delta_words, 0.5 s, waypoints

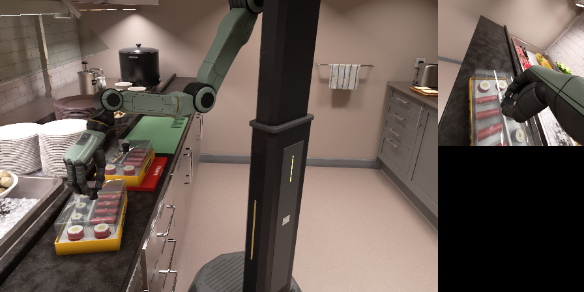R -359 492 882, 7 100 -5, -51 -1 -86, 20, tips 21 34 149, 31 74 150, 9 74 150, -14 52 67. Base. Camera 1510, 1 37 93, 100 -2 0

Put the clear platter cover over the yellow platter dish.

R left 6 down 4 away 4 tipaway 0 close 15t502529490i498486495m498483492r500500500 B501500501
